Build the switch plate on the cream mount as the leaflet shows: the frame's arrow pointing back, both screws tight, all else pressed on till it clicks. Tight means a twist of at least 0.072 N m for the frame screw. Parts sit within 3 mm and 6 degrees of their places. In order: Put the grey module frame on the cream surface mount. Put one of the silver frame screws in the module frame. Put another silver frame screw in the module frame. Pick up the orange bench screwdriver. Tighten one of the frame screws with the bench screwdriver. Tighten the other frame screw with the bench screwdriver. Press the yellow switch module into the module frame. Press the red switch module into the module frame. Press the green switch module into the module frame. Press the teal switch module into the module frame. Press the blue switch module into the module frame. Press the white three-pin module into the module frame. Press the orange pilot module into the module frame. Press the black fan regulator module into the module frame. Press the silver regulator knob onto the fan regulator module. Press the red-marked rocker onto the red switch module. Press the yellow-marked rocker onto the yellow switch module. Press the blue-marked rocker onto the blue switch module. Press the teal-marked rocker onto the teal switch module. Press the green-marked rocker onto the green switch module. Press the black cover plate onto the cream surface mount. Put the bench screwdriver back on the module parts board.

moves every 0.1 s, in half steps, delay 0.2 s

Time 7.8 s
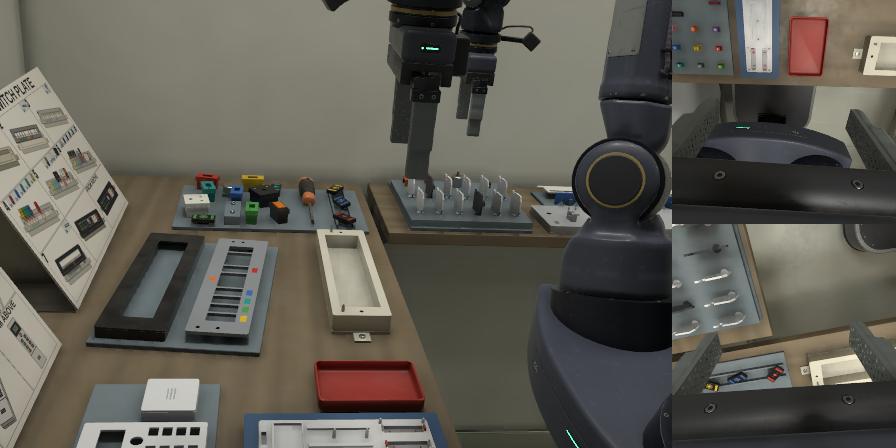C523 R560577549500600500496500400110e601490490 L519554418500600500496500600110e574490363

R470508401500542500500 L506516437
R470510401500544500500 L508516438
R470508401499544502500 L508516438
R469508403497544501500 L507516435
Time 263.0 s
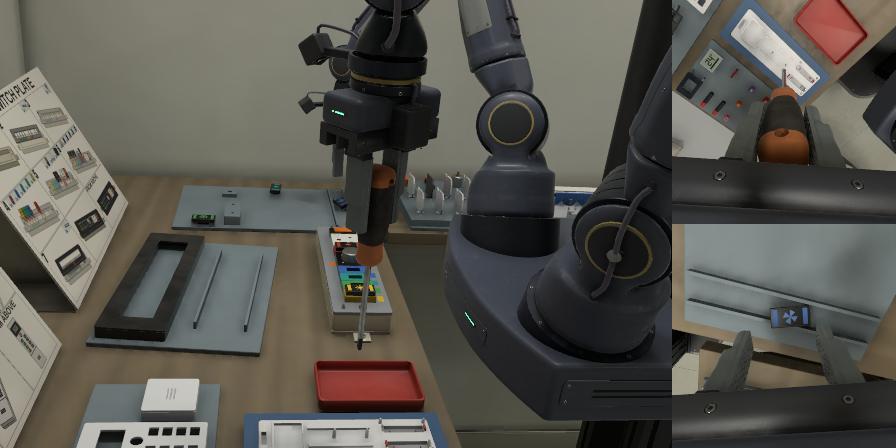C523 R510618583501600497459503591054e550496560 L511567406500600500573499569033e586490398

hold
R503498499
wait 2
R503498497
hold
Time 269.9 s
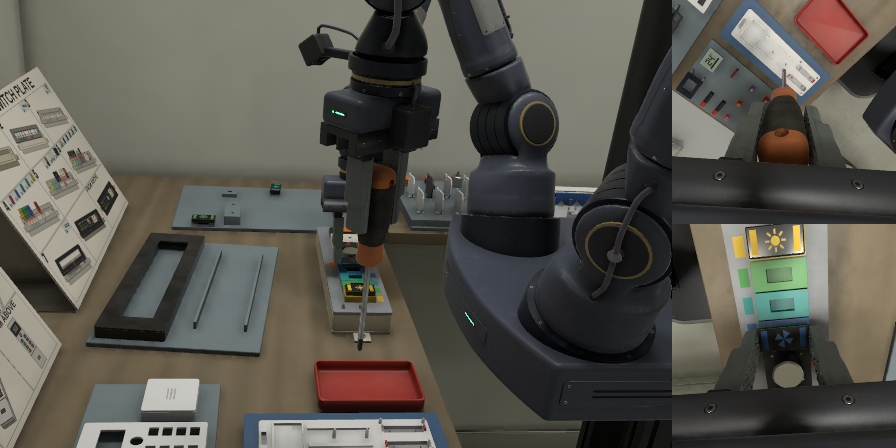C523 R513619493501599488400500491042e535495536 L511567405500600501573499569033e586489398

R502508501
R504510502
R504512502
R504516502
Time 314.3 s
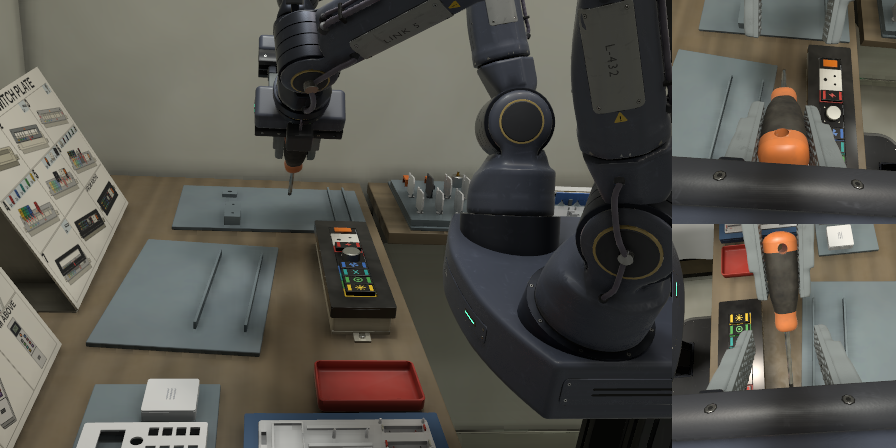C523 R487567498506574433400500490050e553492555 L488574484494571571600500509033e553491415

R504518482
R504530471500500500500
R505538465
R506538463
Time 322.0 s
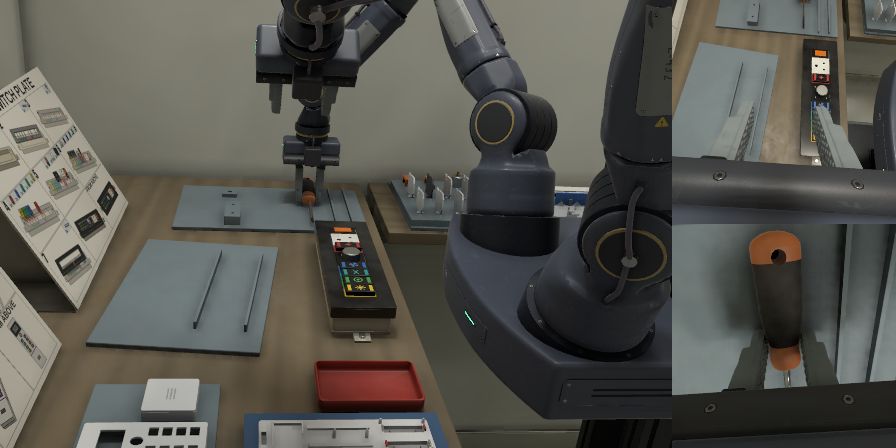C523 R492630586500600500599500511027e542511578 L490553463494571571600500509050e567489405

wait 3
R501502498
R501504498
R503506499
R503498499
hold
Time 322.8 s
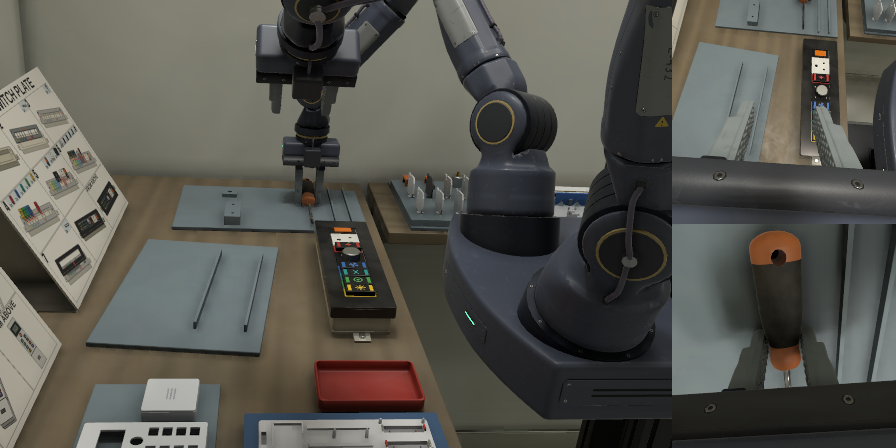C523 R492631585500600500599500511027e542512579 L490553463494571571600500509050e567489405

hold
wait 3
R501498498500500500515
R501498498500500500513
hold
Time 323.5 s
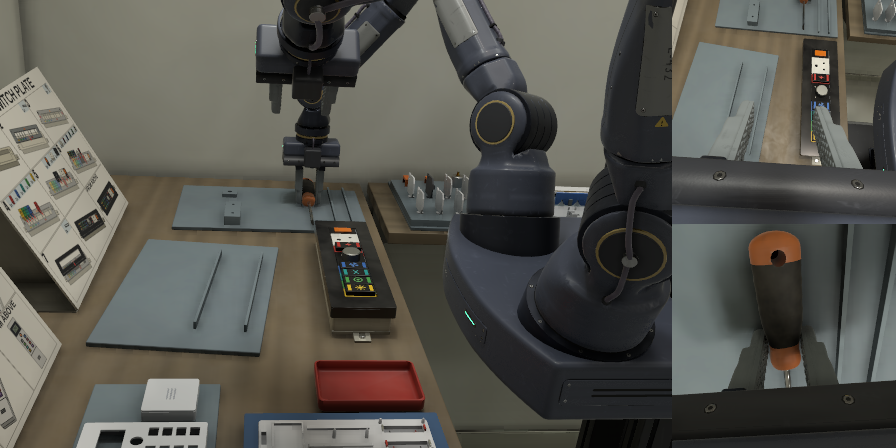C523 R492631585500600500599500511027e542512579 L490553463494571571600500509050e567489405

R502498501
R502494501
R503476499
R503452499
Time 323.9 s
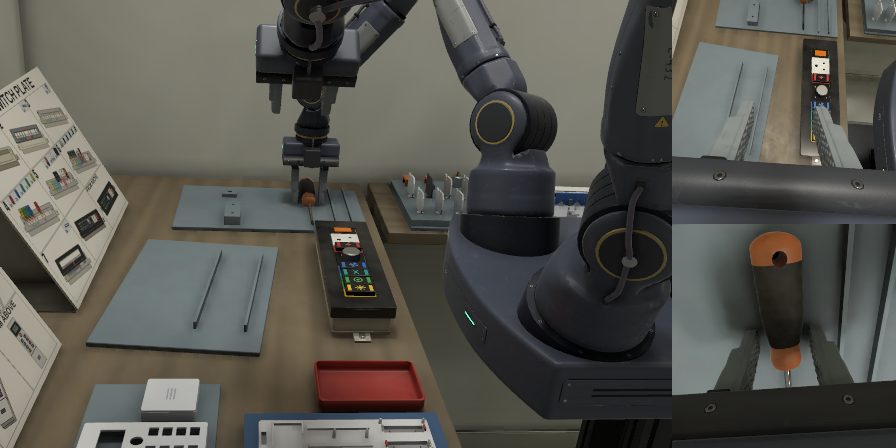C523 R492631586500600500599500511040e542512579 L490553463494571571600500509050e567489405

R503424499
R503404499
R501392498
R503394499
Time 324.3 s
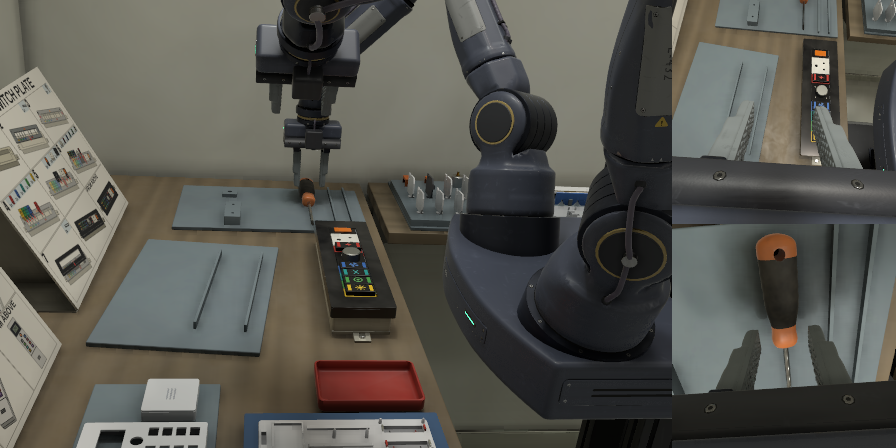C523 R492619586500600500599500511040e547507576 L490553463494571571600500509050e567489405

R505402498
R512418499
R522442501
R530466501
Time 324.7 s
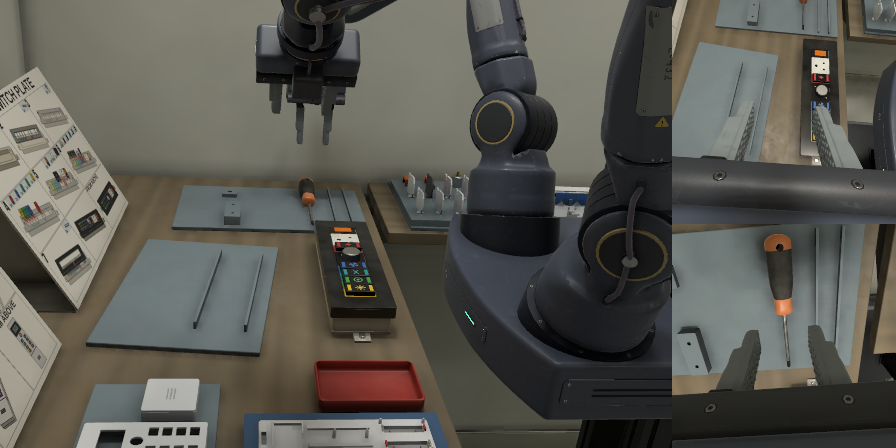C523 R493597585500600500599500511040e557498568 L490553463494571571600499509050e567489405

R524486500
hold
hold
hold
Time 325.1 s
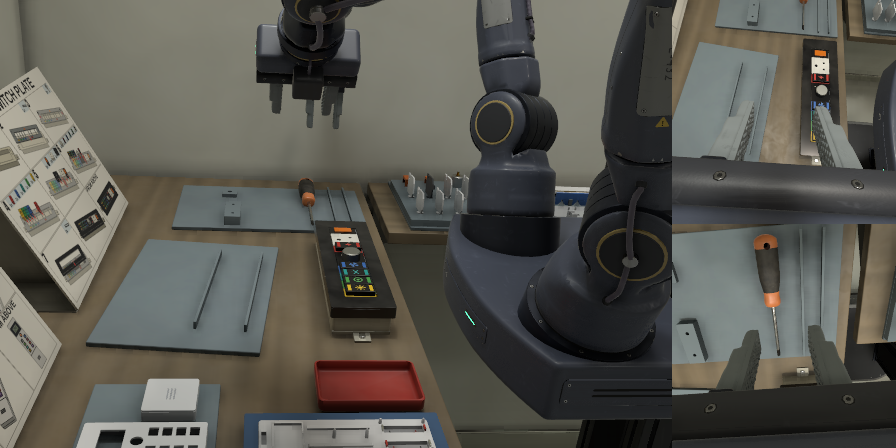C523 R497591586500600500599500511040e562494564 L490553463494571571600500509050e567489405

hold
hold
hold
hold
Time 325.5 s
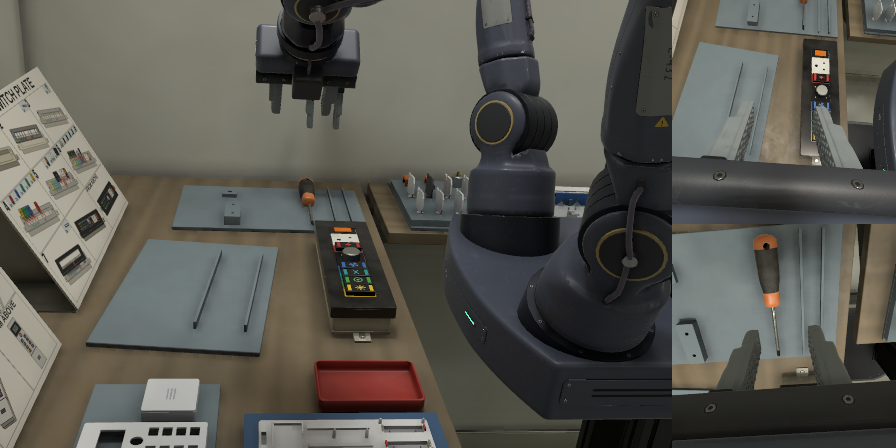C523 R497591586500600500599500511040e562495564 L490553463494571571600500509050e567489405

hold
hold
hold
hold
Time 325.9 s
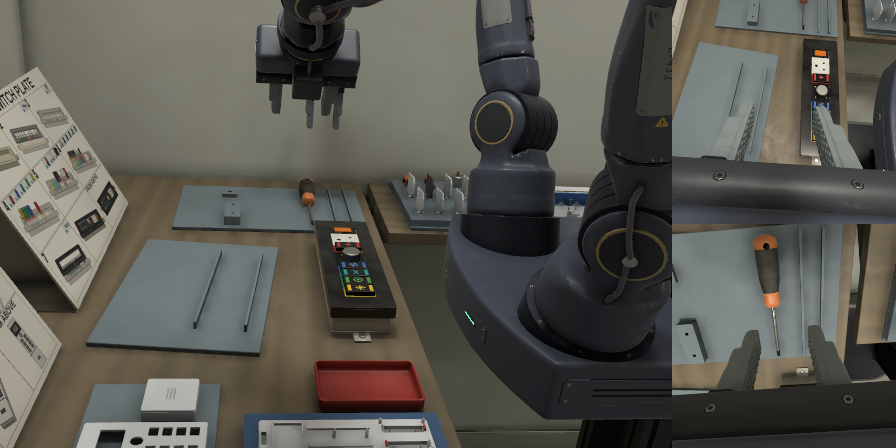C523 R497591586500600500599500511040e562495564 L490553463494571571600500509050e567489405

done
